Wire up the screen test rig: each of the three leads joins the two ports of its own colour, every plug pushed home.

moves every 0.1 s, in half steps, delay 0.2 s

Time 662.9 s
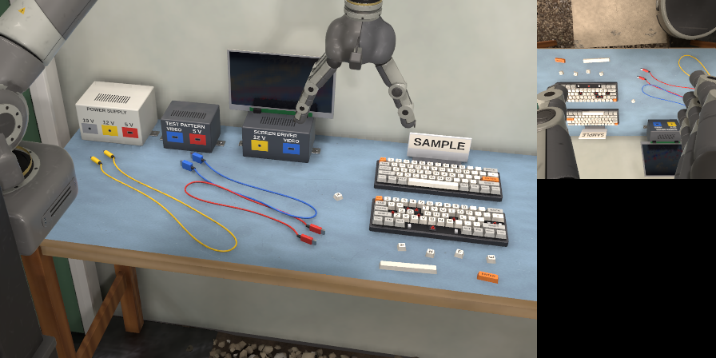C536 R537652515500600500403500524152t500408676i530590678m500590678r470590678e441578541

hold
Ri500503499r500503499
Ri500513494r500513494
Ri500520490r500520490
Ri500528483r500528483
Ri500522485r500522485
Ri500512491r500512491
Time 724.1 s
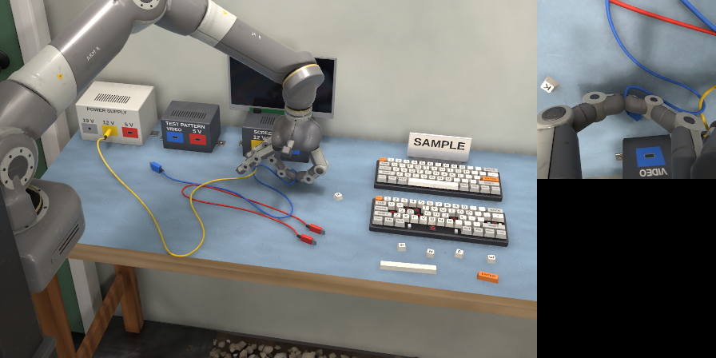C536 R516742588499600504406498535000t500487659i530626655m500506661r470627654e437620558

R501516494
R494512494
R490508495
R486506497
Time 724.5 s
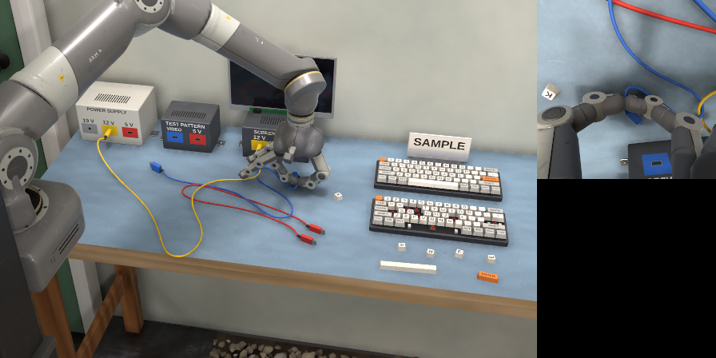C536 R516745587499600504407498536000t500487659i530626655m500506661r470629652e439621557

R486506497
R486504497
R486504497
R485504498
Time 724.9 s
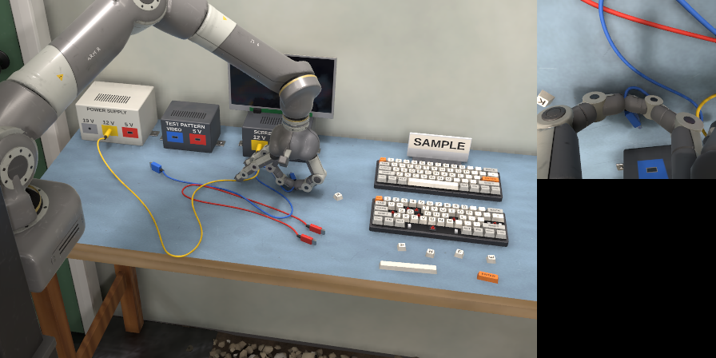C536 R514746586500600504407498536000t500487659i530626655m500506661r470627655e437620558

R486504497
R492504498
hold
hold
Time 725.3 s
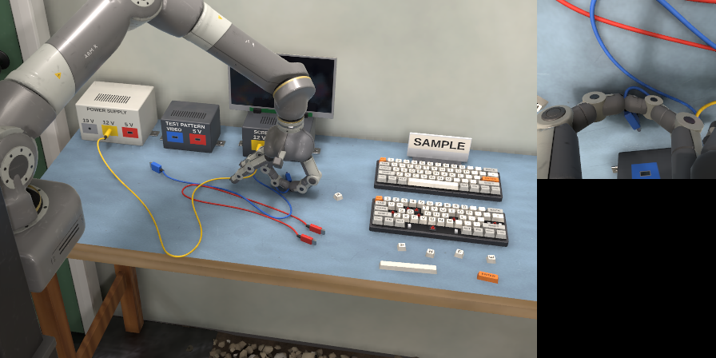C536 R511746586500600504407498536000t500487658i530626655m500506661r470627655e435619558

Rt500476512m500515506
R497502499t500471511m500516508
Rt500466512m500516508
Rt500465509m500517506
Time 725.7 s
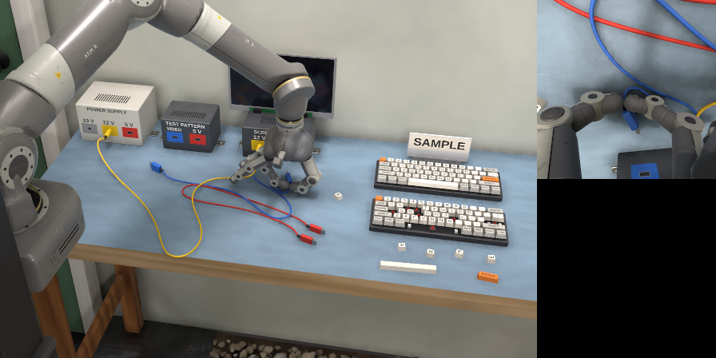C536 R511746586500600504407498536006t500481662i530626655m500511663r470627655e435619559

Rt500466506m500513505
Rt500471504
Rt500476503m500506503
Rm500507503
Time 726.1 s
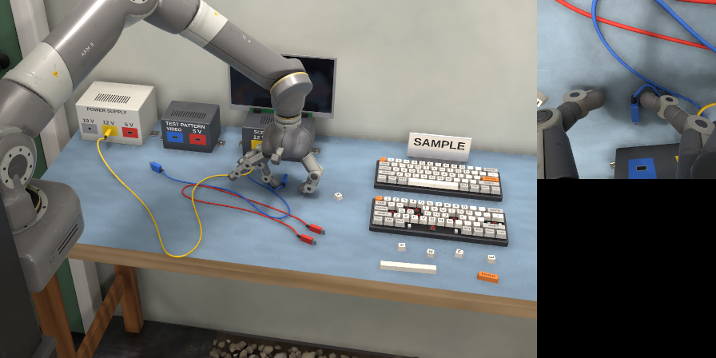C536 R510744586501600504407500536048t500457668i530626655m500529671r470627655e434617559

Rm500508504
Rm500509504
Rm500510503
Rt500487499m500510503
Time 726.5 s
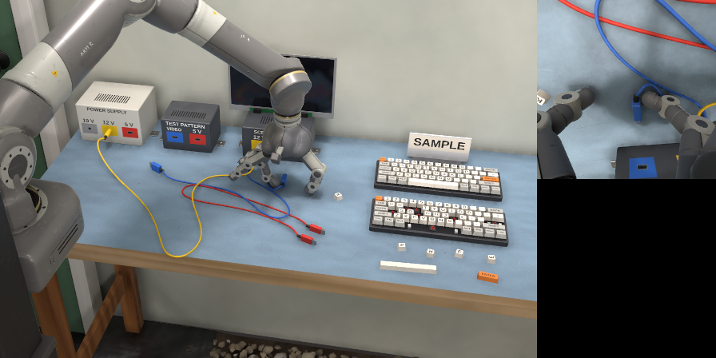C536 R511744586502600503407501536063t500444671i530626655m500531673r470627655e433617559

hold
R498510497
R499492498t500488498m500500501
R498476501501490502500t500489498m500499501
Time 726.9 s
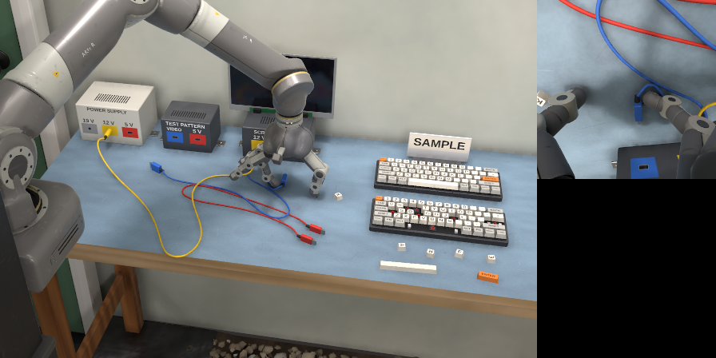C536 R511744586500600504407499536075t500433670i530626655m500532673r470627655e434617559

R500460504503480501500m500496500
R501462506503480501500m500497502
R502480503500488500500m500498503
R501496502m500499503
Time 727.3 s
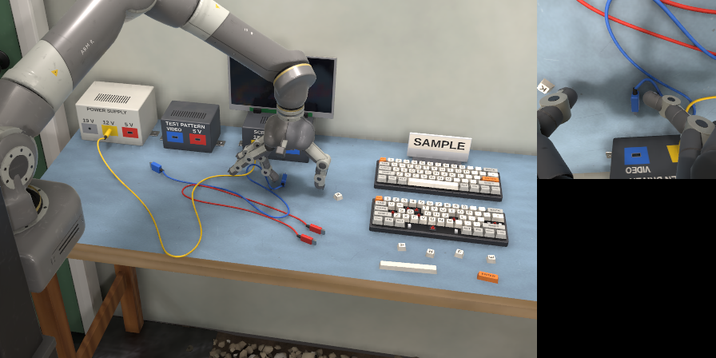C536 R511738586499600505404498527086t500423668i530626655m500532674r470627655e434614557

hold
hold
R501488502500492500500
R501476506501482502500
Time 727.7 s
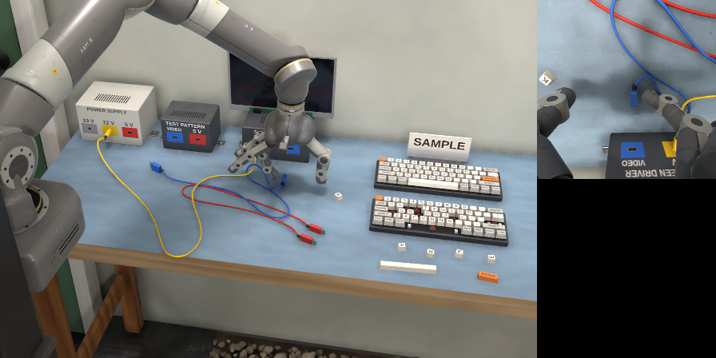C536 R511737587499600504403498523086t500422668i530626655m500531677r470627655e434613556

R503466508503476501500
R503468508503476501500
R501480506501486502500
hold
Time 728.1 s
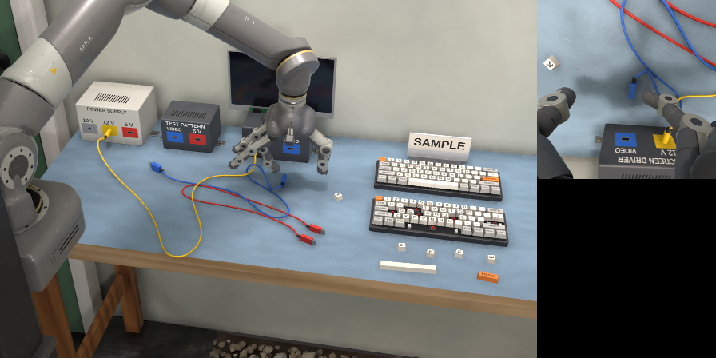C536 R511731588498600505400497509086t500422668i530626655m500531678r470627655e434610555

hold
R500500500500500500500
Rt500519506i500495505m500498501r500493506
Rt500519507r500485513
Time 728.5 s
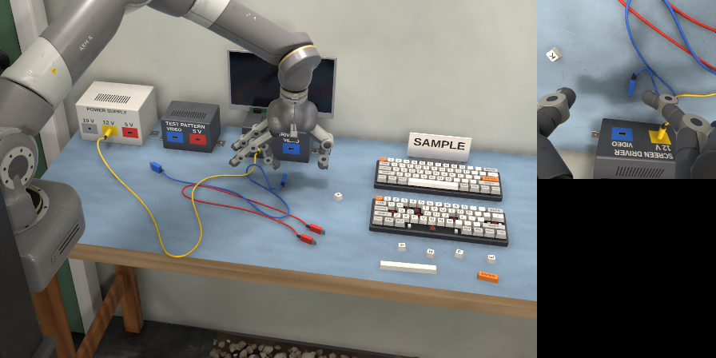C536 R511729589497600505400496505086t500422668i530626655m500531678r470627655e435610554

Rt500519506m500498500r500483514
Rt500520505r500483512
Rt500522503r500481512
Rt500522502r500481511
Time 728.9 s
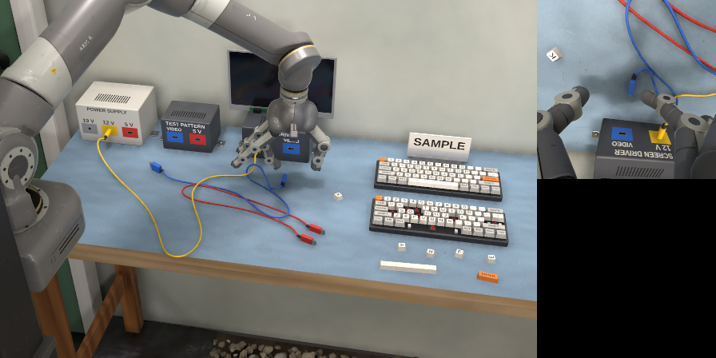C536 R511729589497600505400497505064t500442675i530621660m500529678r470610669e435610554

Rt500523501r500480509
Rt500522499r500480509
Rt500520499r500479507
Rr500479506
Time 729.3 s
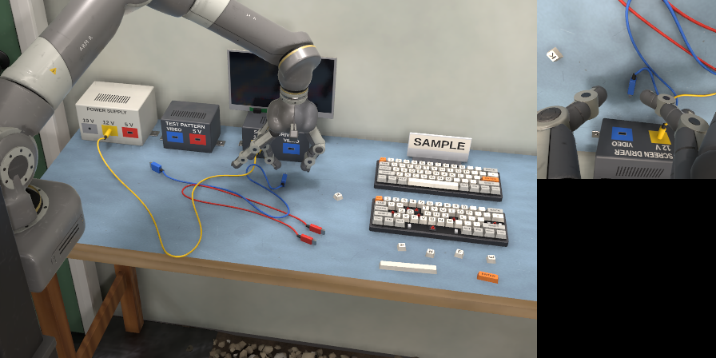C536 R511729589497600505400497505041t500465677i530621660m500529678r470589680e435610554

Rr500479505
Rr500478504
Rr500478502
R498500501r500478501
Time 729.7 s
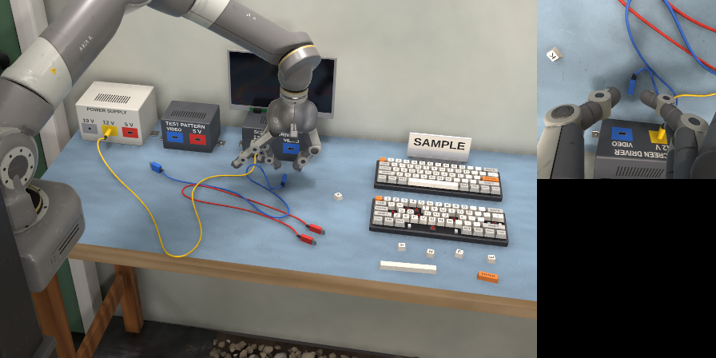C536 R511729589497600505400497505025t500480676i530621660m500529678r470565688e435610554

R492500514496508498500r500478500
R484500527493518497500r500481499
R481500530492518495500r500486498
R487500525493516497500r500492498
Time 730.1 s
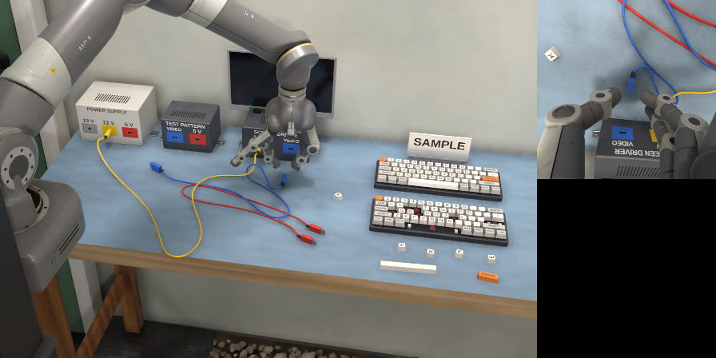C536 R510729591498600504401497510024t500481676i530621660m500529678r470538689e433610555

R494500513496510498500r500494498
Rr500494498
Rr500494497
R499500498r500494497
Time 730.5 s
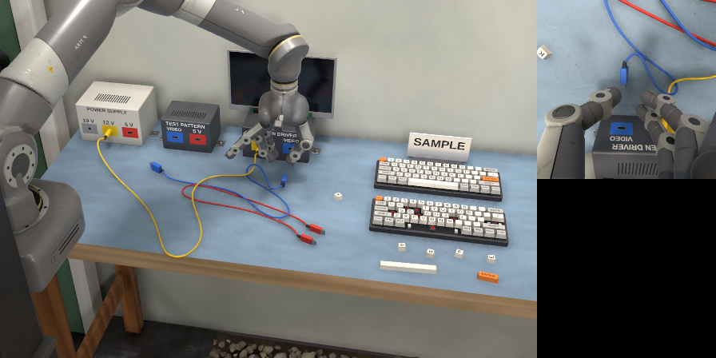C536 R508730595500600500402500520024t500481676i530621660m500529678r470525687e429613559

Rr500494497
Rr500494497
Rr500494497
Rr500494496
Rr500495496
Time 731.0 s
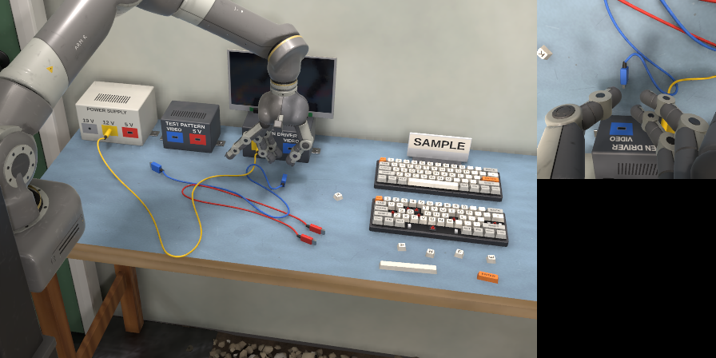C536 R508730595500600500402500520024t500481676i530621660m500529678r470517683e429612559

Rr500495496
Rr500495496
hold
hold
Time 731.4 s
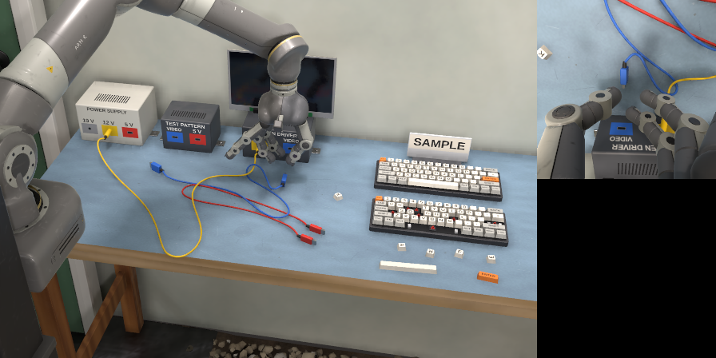C536 R508730595500600500402500520024t500481676i530621660m500529678r470510678e429612559

hold
R497510488503500512500
R492522476505502523500
R496530479504502521500
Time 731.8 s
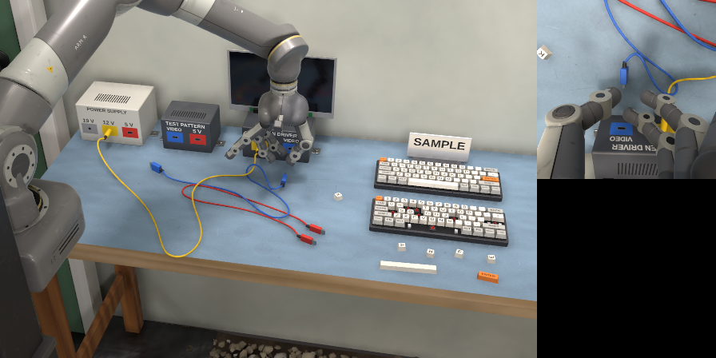C536 R507730595499600500402499519024t500481676i530621660m500529678r470506675e429612559

R498532489503502512500
R496526498
R499516498501500502500
R501506497
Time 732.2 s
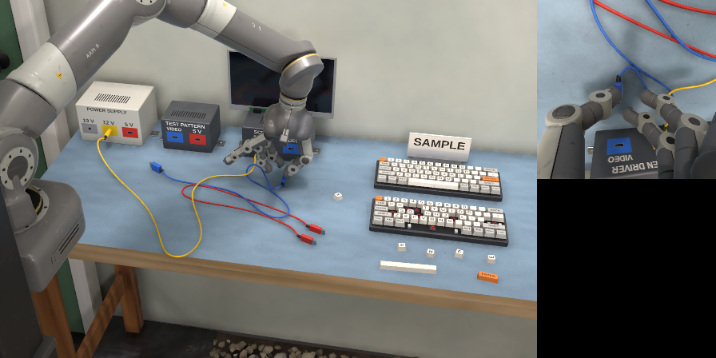C536 R506736591487599503403486521024t500481676i530621660m500529678r470506675e437616556

R499504498
hold
Rt500499500
hold
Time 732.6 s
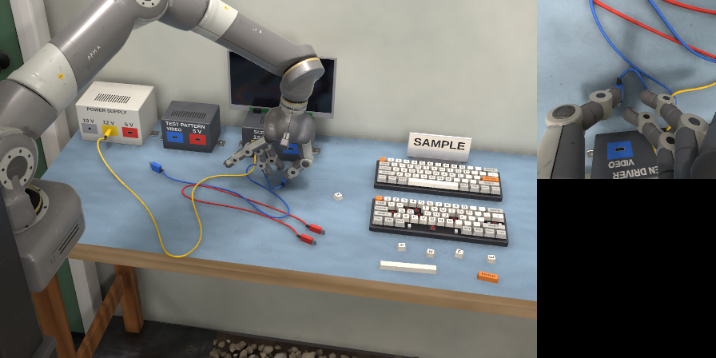C536 R507737591486599503403486521024t500482676i530621660m500529678r470506675e438617556

R504504500499500498500t500498500
R509506499498500497500
R512510497497500492500t500497501
R517512497497500488500t500498501
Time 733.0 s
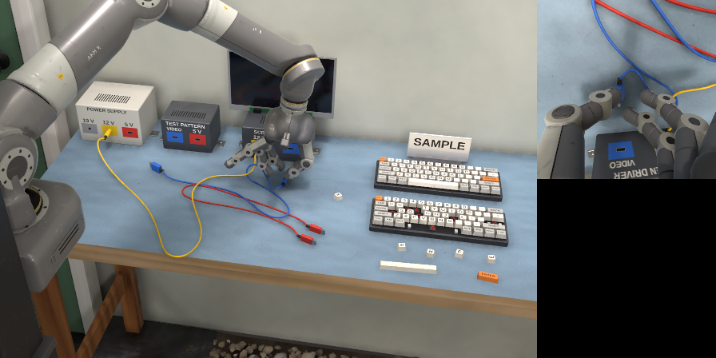C536 R507738591487599503403487521024t500481676i530621660m500529678r470506675e438618556

R520520497498500485500t500499501
R520528497497500483500t500501501
R512522497t500502500
R503514498t500503499
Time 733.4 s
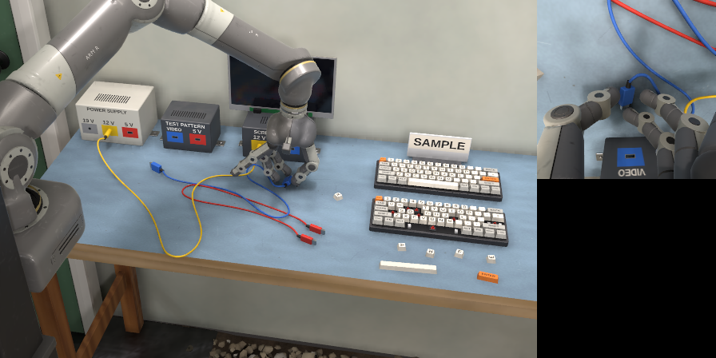C536 R511742590496600501402496521026t500479676i530621660m500529678r470506675e436620558

R499514498
Rt500499500
Rt500496502m500499501
R497512499t500495503
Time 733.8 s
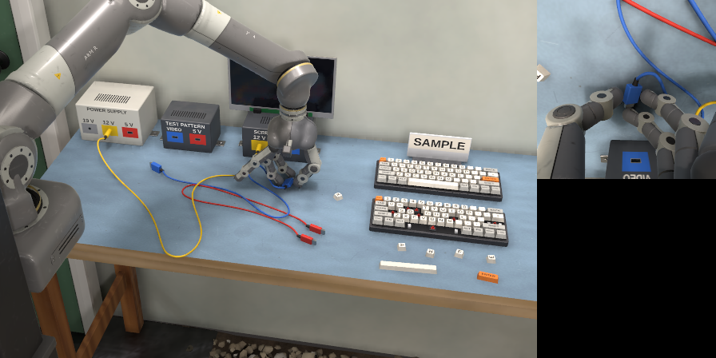C536 R513743590500600500402500521023t500483675i530621660m500529678r470506675e435621560

Rt500493504m500498502
R497504499t500492504
R497496499t500491504
R502490499m500501500
R502484499500500500500t500495500m500501499
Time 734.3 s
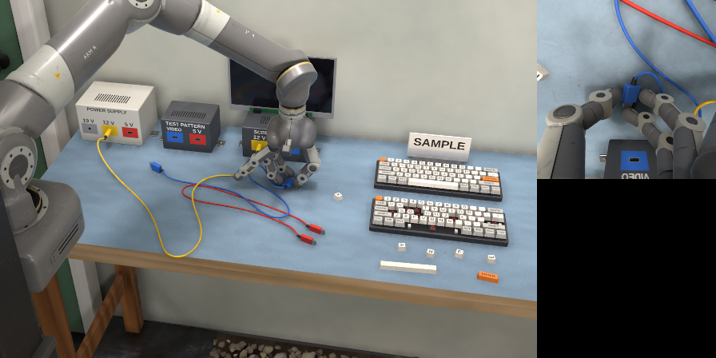C536 R512742590500600500402500521023t500481677i530621660m500527679r470506675e435621560

R500486500t500502498
Rt500505497
Rt500506498
hold
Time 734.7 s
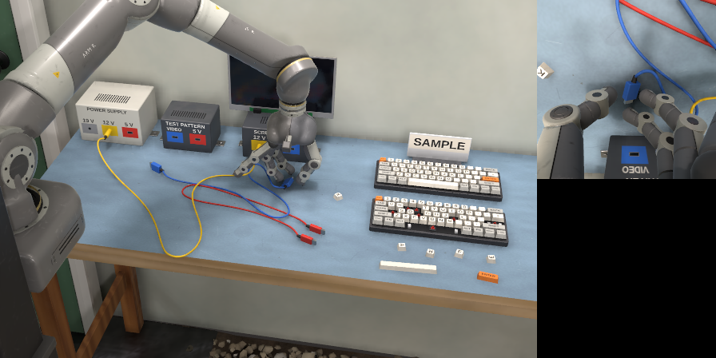C536 R512740590500600500402500521029t500476678i530621660m500528679r470506675e434619559

hold
hold
hold
R501494494500510500500
R502490487500520500500
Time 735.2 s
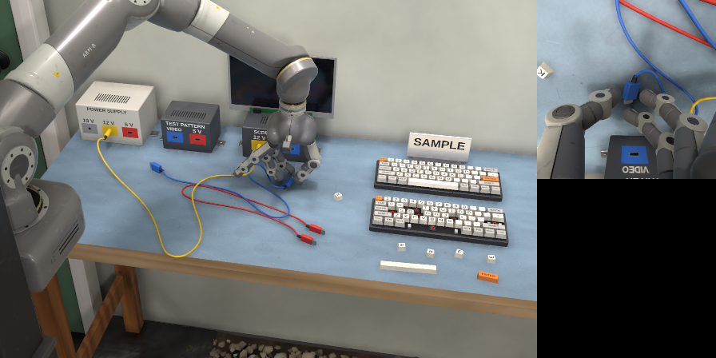C536 R512740590500600500402500521024t500481676i530621660m500528678r470506675e434619559

R500494488500516500500
R500502493500510500500
R501508497
R500512500
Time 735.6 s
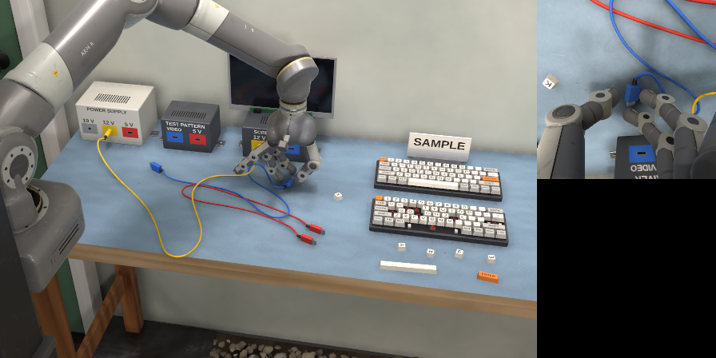C536 R513738588500600500405500531024t500481676i530621660m500528678r470506675e433618559

R500512500
R500512500
R500512500
R500512500m500501500
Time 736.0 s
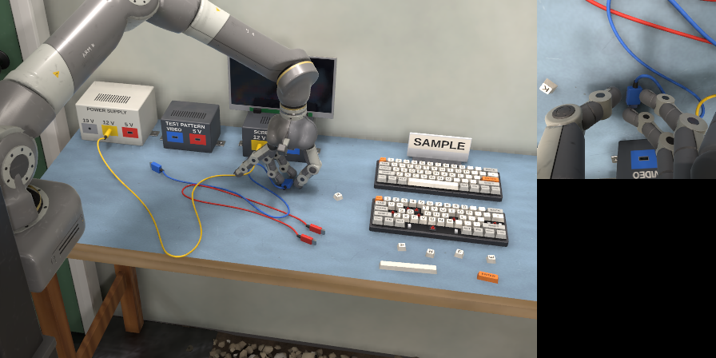C536 R513741588500600500405500532024t500481676i530621660m500528678r470506675e434619560

R500514500m500501499r500502501
R500516500m500501499r500505503
Rm500499499r500508505
Rm500497500r500510506
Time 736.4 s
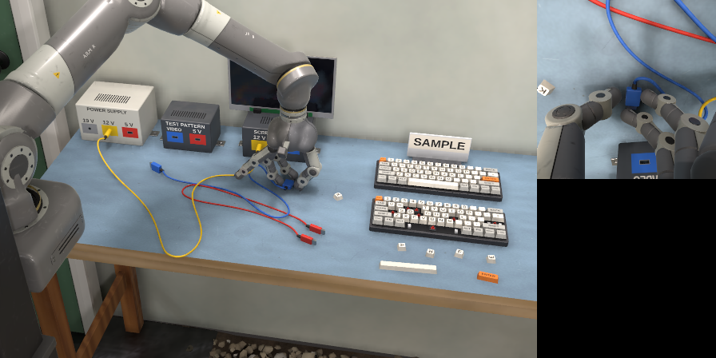C536 R513742588500600501405500532025t500481676i530621660m500530678r470503673e434620560

Rt500499500m500495500r500512506
Rt500498500m500494500r500515506
Rt500501500m500499500r500501500
Rt500521494m500487499r500502499
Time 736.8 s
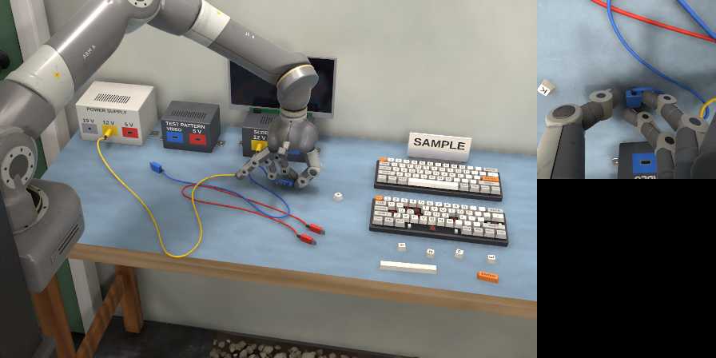C536 R513742588501600501406500533024t500482675i530621660m500529678r470505676e434620560

Rm500485498
Rr500504500
Rt500512495m500486497r500504501
Rr500503502
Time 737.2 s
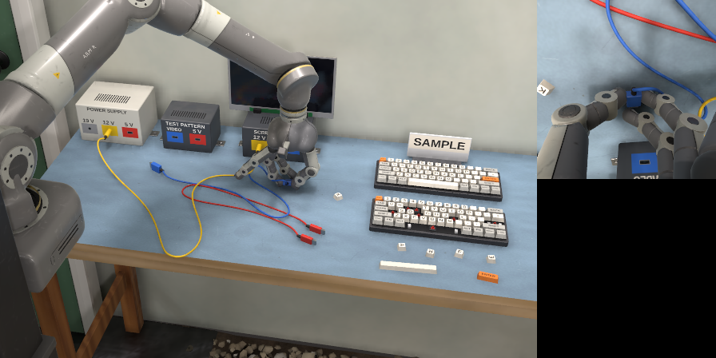C536 R513742588500600501405500533015t500490675i530621660m500529678r470506674e434620560

Rr500502503
Rr500500503
hold
Rr500499500
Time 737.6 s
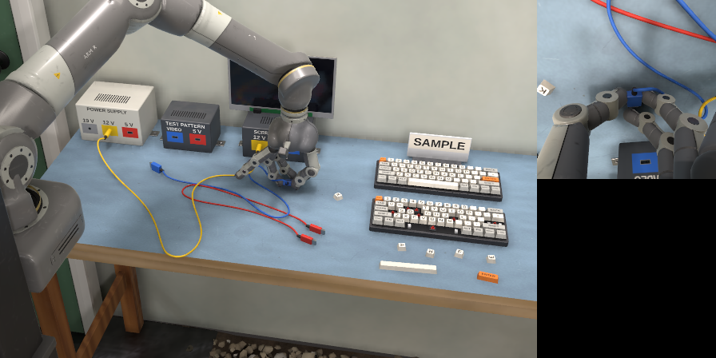C536 R513742588500600501405499532015t500490675i530621660m500529679r470506675e435620560

Rr500502499
Rr500503499
Rr500505499
Rr500505500
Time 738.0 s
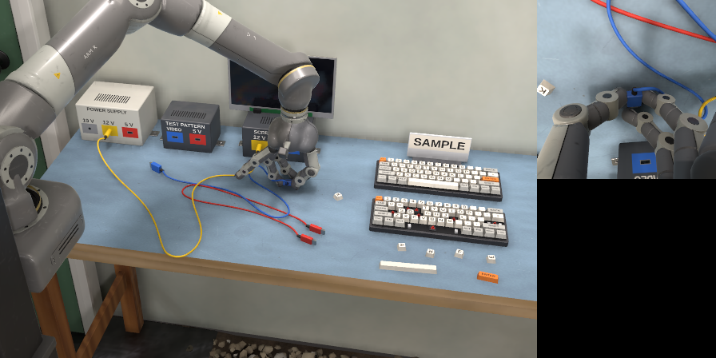C536 R513742588499600501405499532015t500490675i530621660m500529678r470505675e435620560

R496506498r500504502
R496496498
R497482499499500498500
R498468501501498497500r500496501
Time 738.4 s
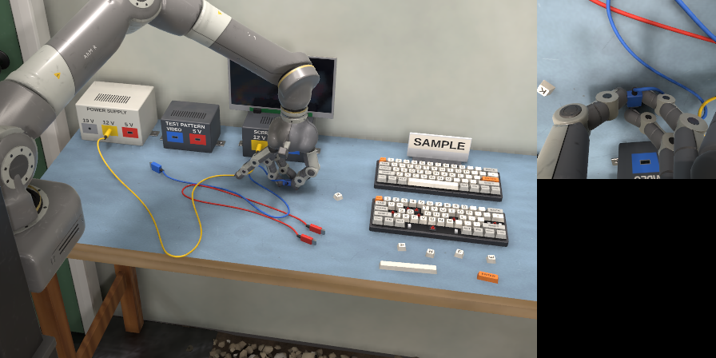C536 R513742588499600501405499533015t500490675i530621660m500529679r470508674e435620560

R498468501510496496500r500493501
R498480501522492494500t500509496r500491500
R500486500528488492500r500493499
R500490500529488494500r500497498
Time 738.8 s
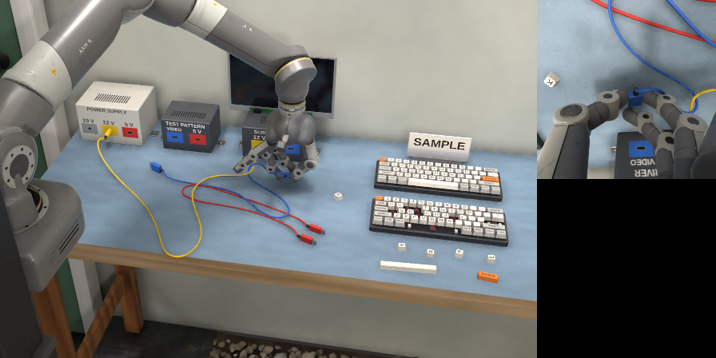C536 R512737588502600506405500530015t500491674i530621660m500530679r470504676e433615558

R498492501530488495500r500503498
R498494501530488495500
R498494501529488494500
R499494503526490496500
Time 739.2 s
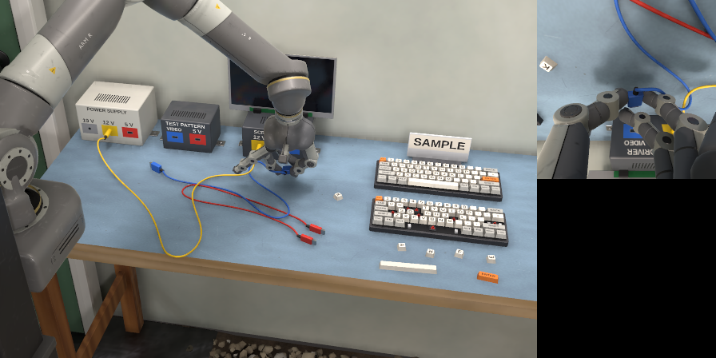C536 R512734589505595531402499520015t500491674i530621660m500530679r470502674e438603548

R501496502518494498500
Re517494478
hold
hold
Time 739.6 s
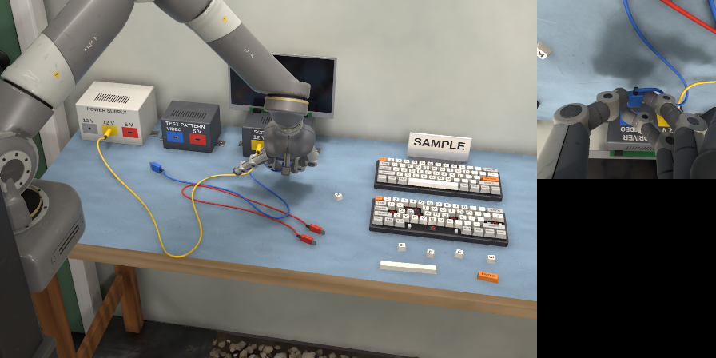C536 R512734590506590543401499515015t500491674i530621660m500530679r470504674e442600541

Rt500505498i500502498m500489497r500504503
Rt500508495i500505495m500484497r500513503
Rt500511493r500515504
Rt500514491m500484497r500519506
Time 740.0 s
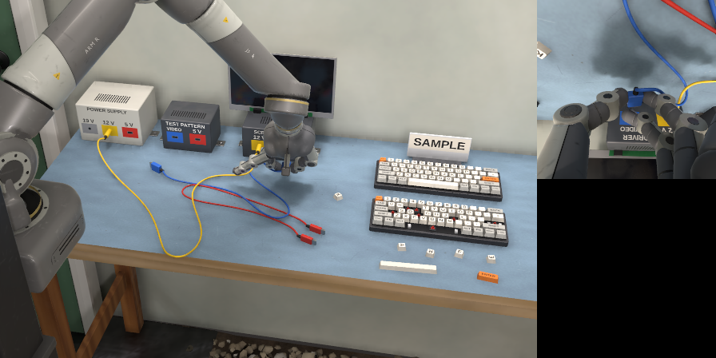C536 R512734590505590544401499515016t500491674i530622659m500530680r470506675e443600540

Rt500515491r500519505
Rt500515492r500520504
Rt500514494r500520503
Rt500513496r500521502
